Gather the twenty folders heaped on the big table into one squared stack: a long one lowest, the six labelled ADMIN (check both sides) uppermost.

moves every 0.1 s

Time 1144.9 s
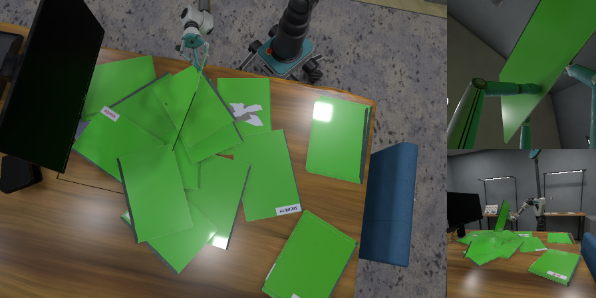C576 R478783398510473404593538499065t500524684i534531699m465530700e488826553

R571522492502489536500
R570521491500488536500
R569520491498488535500
R569521492496487535500
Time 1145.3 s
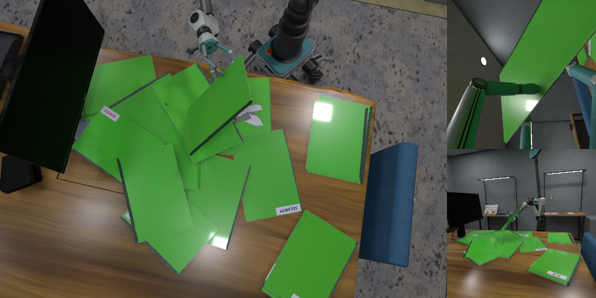C576 R502791395531482407569572509065t500524684i534531699m465530700e482821552

R569521492494486534500
R569520491493486534500
R569521490491485532500
R571521490491483530500
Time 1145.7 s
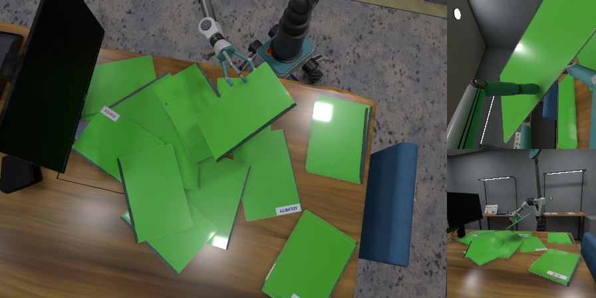C576 R527798393551490415535593510065t500524684i534531699m465530700e479817545

R571522490491482526500
R572521490492481523500e495486458
R573521490493481520500
R573521489494481517500
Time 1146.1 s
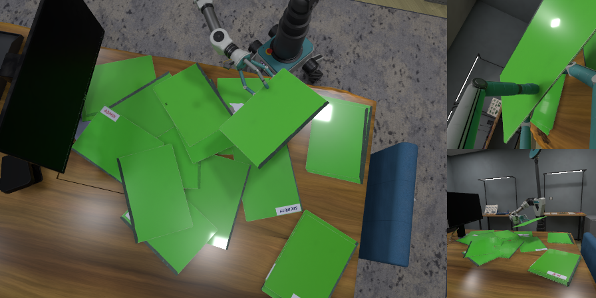C576 R552806390570498428508600505065t500524684i534531699m465530700e479814531

R573521489496481514500
R573521489499480511500
R573521489501480510500
R573522489502480508500
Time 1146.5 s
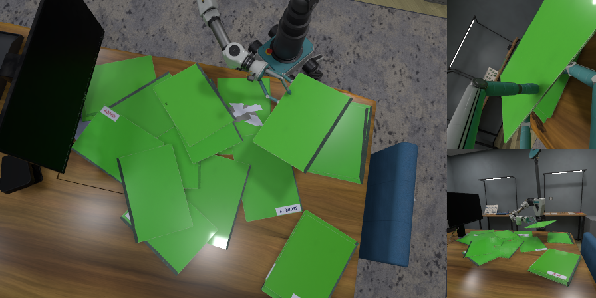C576 R577813388584507446494600504065t500524684i534531699m465530700e482811512

R574522489503481508500e523483438
R574521489503481507500e529482438
R572520489503481507500
R568519489502482507500
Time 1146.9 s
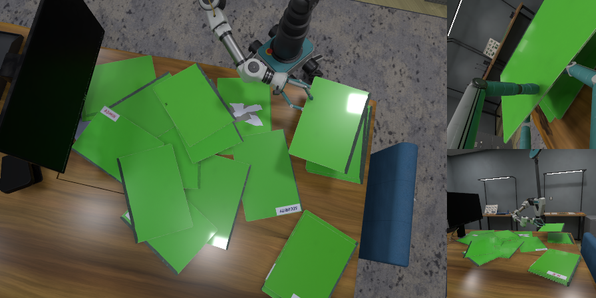C576 R602821385593516467485599505065t500524684i534532699m465530700e492806492

R556516491502486506500
R543512493501490505500
R525508496500494503500
hold
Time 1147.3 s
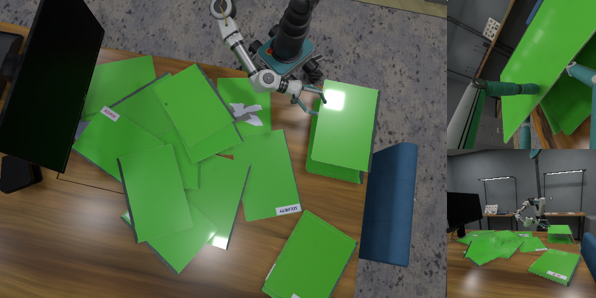C576 R616825384595521478480598504065t500524684i534532699m465530700e504803479

R504502500
R501501501500500500500
R501500501
hold
R501507500500500501500
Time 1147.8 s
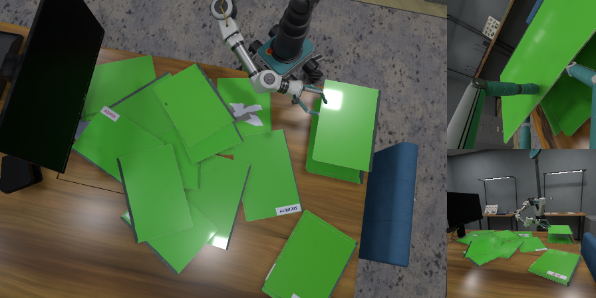C576 R616825384595521479479598504065t500524684i534532699m465530700e504803478

R502518500500500503500
R503530501500500505500
R504538501501500506500
R503538501501500506500
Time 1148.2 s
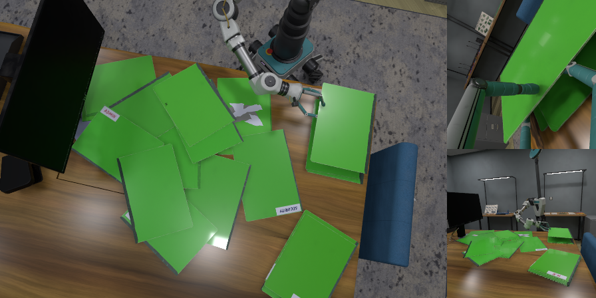C576 R617835384594526479474596505065t500524684i534532699m465530700e506804478

R503532501
R501523500
R501513500
hold
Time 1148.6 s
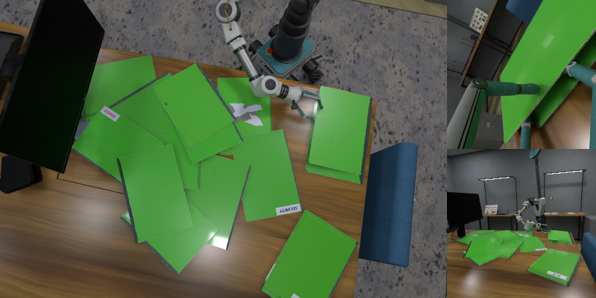C576 R617843384593529479472596506065t500524684i534531699m465530700e509807478

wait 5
R500501500
hold
hold
Rt500481510i504502500m496502500
Ri505503500m495503500
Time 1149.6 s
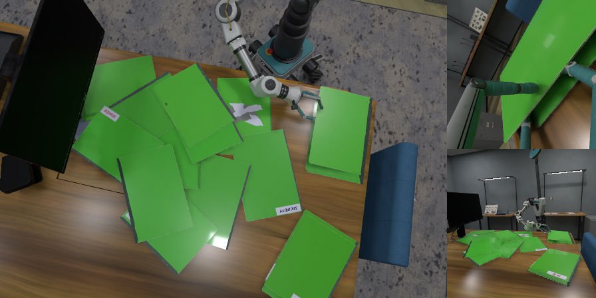C576 R617843384593529479471596505061t500517688i535531700m464530700e509807478

Rt500481510i507504500m493504500
Rt500491505i502502500
Rt500502500i498499500m499501500
Rt500506498m503498500
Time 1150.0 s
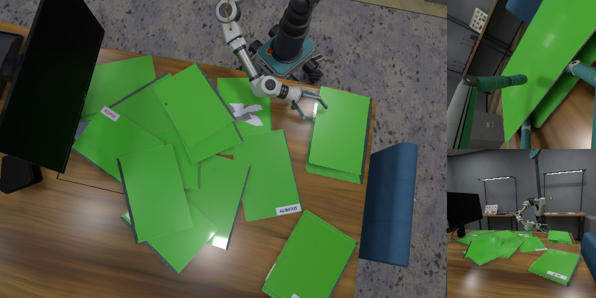C576 R617843384593529479472596505061t500505694i538534700m459534700e509807478

Rt500507497i494496500m504497500
Rt500504498i493495500
Ri493495500
Ri496496500
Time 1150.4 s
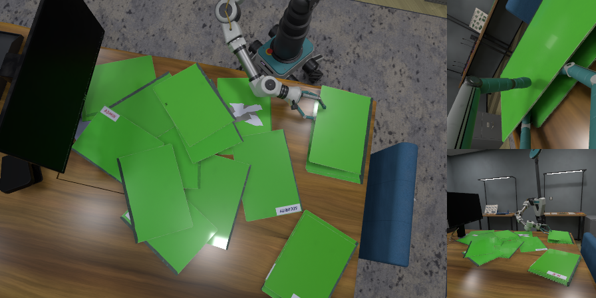C576 R617843384593529479472596505056t500510692i532530700m462532700e509807478

Ri501498500m501500500
Ri506501500
Ri510504499
Ri511506499
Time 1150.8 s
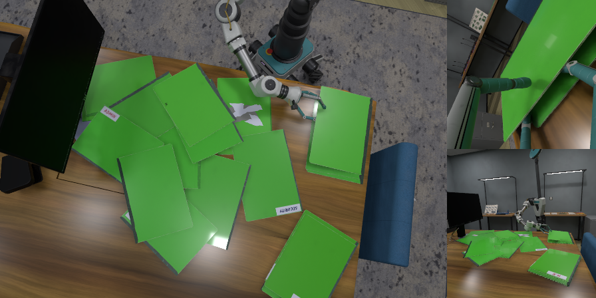C576 R617843384593529479472596505060t500511692i538533699m463532700e509807478

Ri509506499
R501501501500500501500t500484505i488486501m515485500
R501499500502500507500t500462508i487482501m512485500
R500498500504500515500t500454507i493486501m506488499
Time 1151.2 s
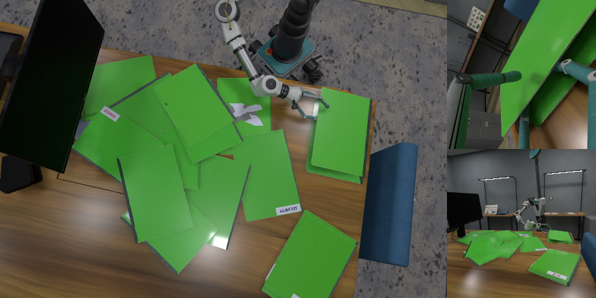C576 R617843384592533480468594506045t500484699i532521700m474520700e508806477

R495496501505500519500t500461503i506499500m491495499e484443479
R489496503504501518500t500473500i513506500m481502499e483444483
R482495505503501514500t500484499i512507499m479505499e483452490
R478493506503500512500m483507499e483459495
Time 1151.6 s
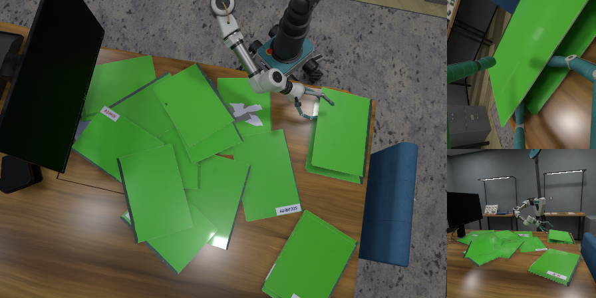C576 R612842385584551481450586511090t500449699i545525700m454522699e503789472

R476479506503500511500t500497500m489505499e482451496
R475464505503500512500m494504500
R465457504503503512500m503502500
R453460503503506511500m506501501
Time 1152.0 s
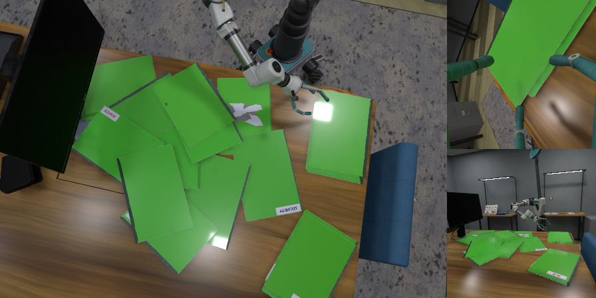C576 R601832386576562481439578515097t500447700i546527699m449527699e496771471

R439472502503509509500m507500501
R431483501503512508500
R427491500503513507500
R426494499503514506500e473472530
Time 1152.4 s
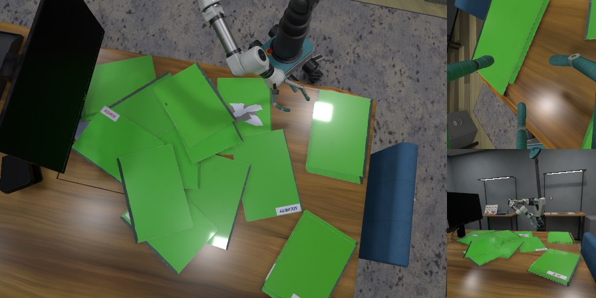C576 R578826386567570473435572526094t500447700i546527699m454527700e486756479

R426495499503514506500
R426494499503514506500
R426495499503513506500
R426495498503513506500
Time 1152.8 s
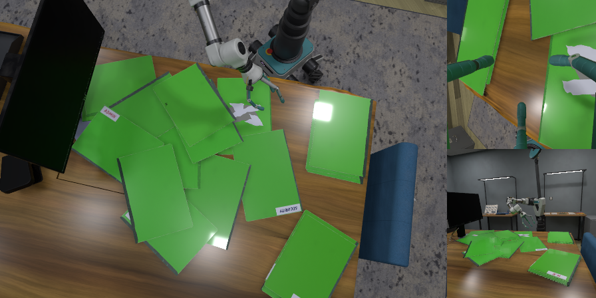C576 R551824385557575466436567538094t500447700i546527699m454527700e478748489

R426496498504514506500
R426495498504514506500e490481520
R426495498504514506500e492482518
R426495498504514506500e494484515
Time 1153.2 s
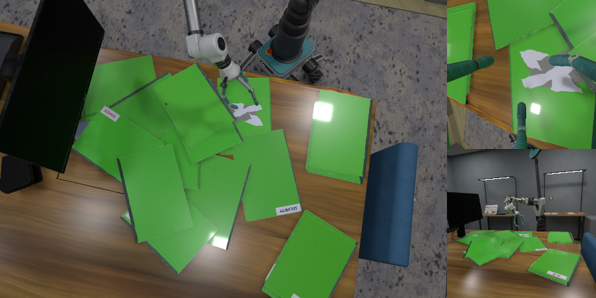C576 R525823384546579460439561551094t500447700i546527699m454527700e474743496

R426495498505514505500e496487512
R426495498505514505500
R426495497505514505500
R426495497505514505500
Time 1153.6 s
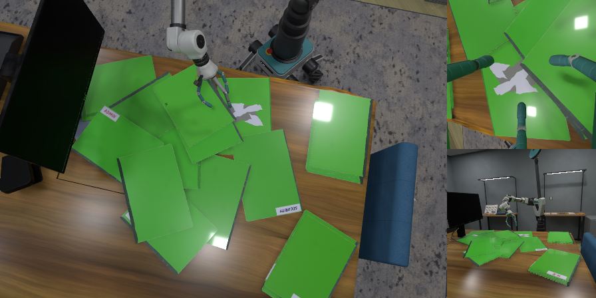C576 R499822383535584459446554564094t500447700i546527699m454527700e473739500

R428496497505514504500
R431495498505514504500
R443496498504512504500
R456497498503509503500
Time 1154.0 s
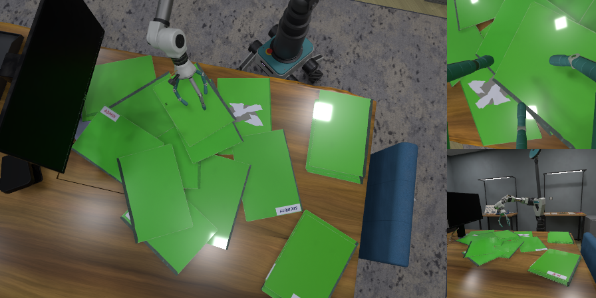C576 R476820382526587459454549574094t500447700i546527699m454527700e473740499

R474499499502505502500
R488500499
hold
R500500500
hold
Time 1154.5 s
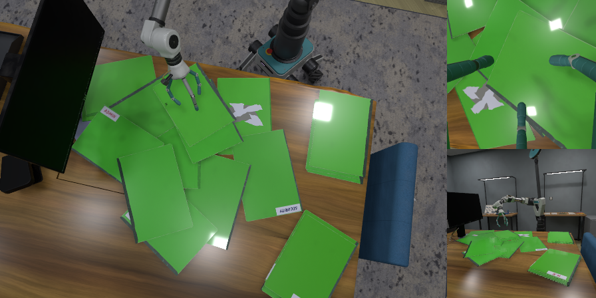C576 R470820381524588459456547576094t500447700i546527699m454527700e474741498

hold
B500502500
B500513500
B499528500
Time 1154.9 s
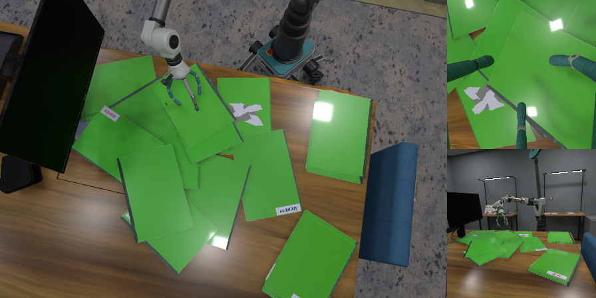C576 R471820380524588458456548576094t500447700i546527699m454527700e475741496

B498543499
B498552499
B499554500
B499548500
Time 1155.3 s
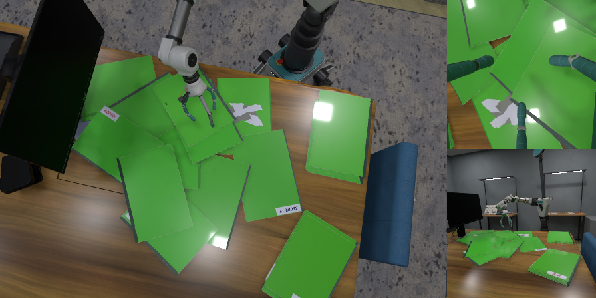C576 R489820361523588459456547576094t500447700i546527699m454527700e490741479

B499536500
B499520500
hold
hold
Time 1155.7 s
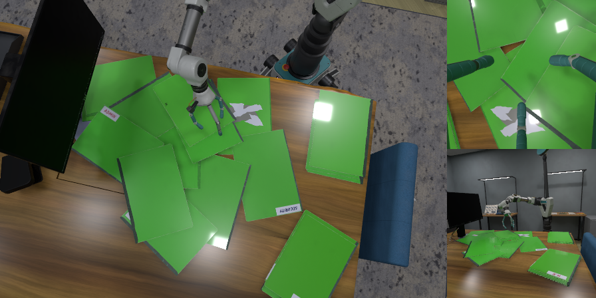C576 R493820356523588459456547577094t500447700i546527699m454527700e496741474

hold
hold
hold
hold
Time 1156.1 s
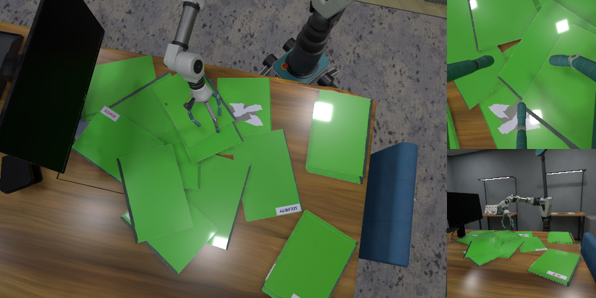C576 R492820358524588459456548576094t500447700i546527699m454527700e496741474

hold
hold
hold
hold
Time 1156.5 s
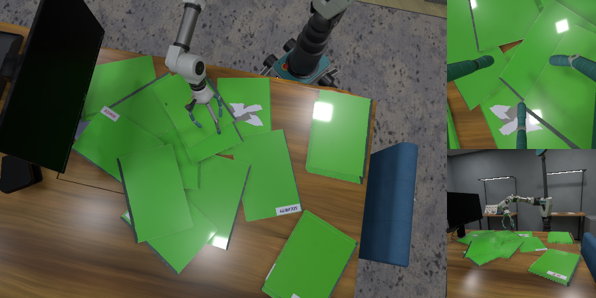C576 R493820357523588459456547576094t500447700i546527699m454527700e496741473

R505513495t500495500i504502500m496502500
R510526488t500490500i508505500m491505500
R514542481t500485500i513508500m487507500
R515548477
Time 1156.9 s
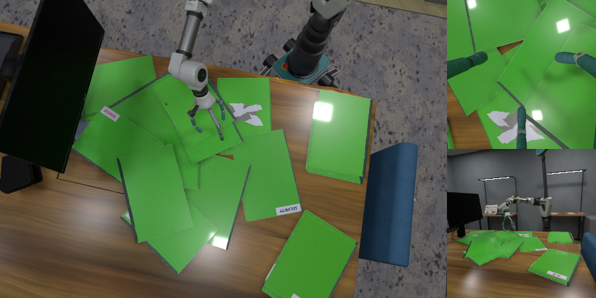C576 R495829353524588459456547576118t500434700i557533699m443533700e498745470

R514548481500499501500m494503500
R511541486499498502500i502501500
R507532492499497502500
R504524497499496502500
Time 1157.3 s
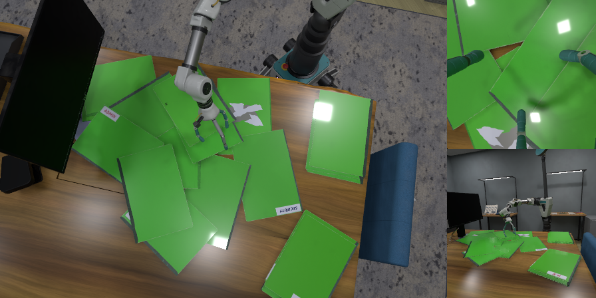C576 R498842348524588459453547575125t500431700i560535699m440534700e501756463

R502515499499497502500
hold
hold
hold
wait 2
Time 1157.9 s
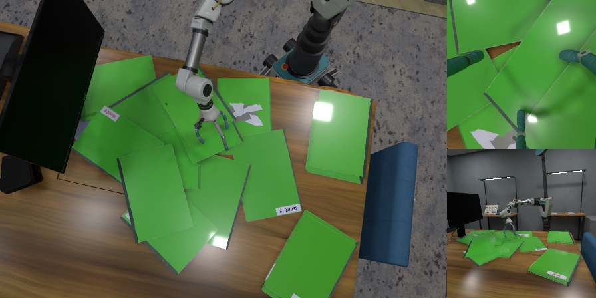C576 R498845348523588459451547574125t500431700i560535699m440534700e502758463

hold
R503501500m500501500
hold
hold
Rm500501499
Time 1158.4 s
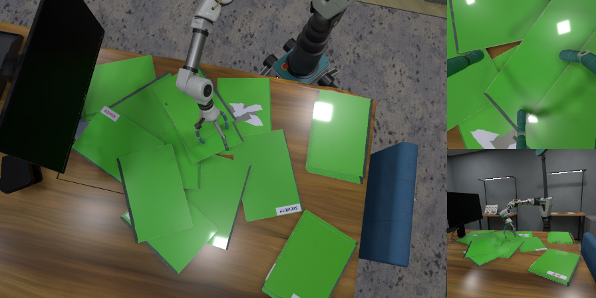C576 R499845348523588459451547574125t500431700i560535699m440534700e502758463

hold
hold
hold
R497500504m499502500
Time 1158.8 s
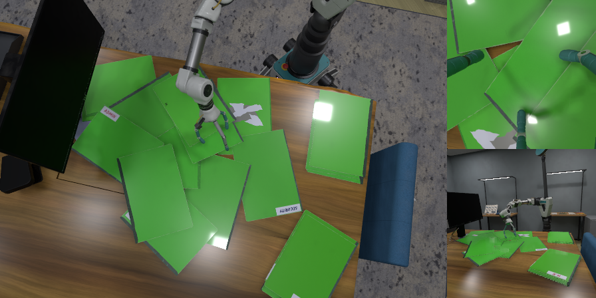C576 R499845348523588459451547574125t500431700i560535699m440534699e502758463

R493500509m499502501
R486501514500502500500
R481501518500505500500
R474501522500507500500e487493519
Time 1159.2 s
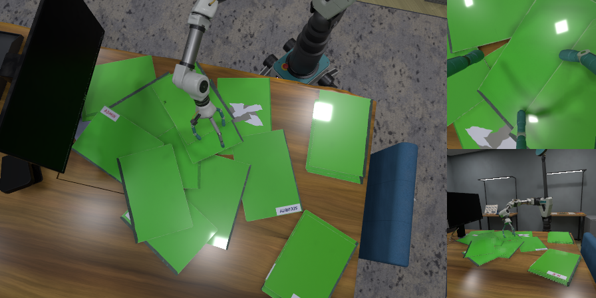C576 R493845352522588458454547575126t500431700i560534699m439535700e499757466

R471501526500509500500m501501500e485492523
R469501528500509500500e484496527
R470501530500510500500e483499529
R471500531500510500500
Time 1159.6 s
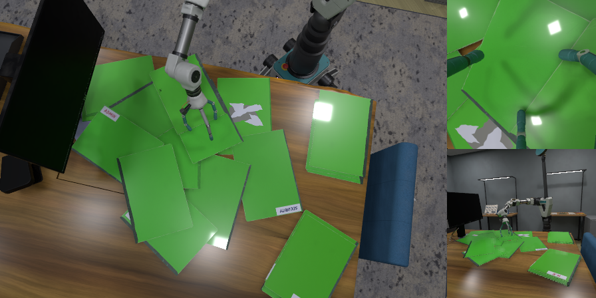C576 R482845362517588456462547580125t500431700i560533699m440534700e493755475

R471499531500510500500i500502500
R473499533500509500500
R475500534500508500500
R481500535
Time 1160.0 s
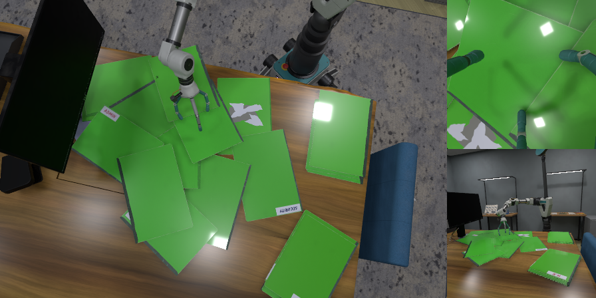C576 R473845373513588454471547583126t500431700i560535699m440535700e488753486

R486499534
R492493525501501500500
R495486518500502499500
R493479520498503498500m500499500
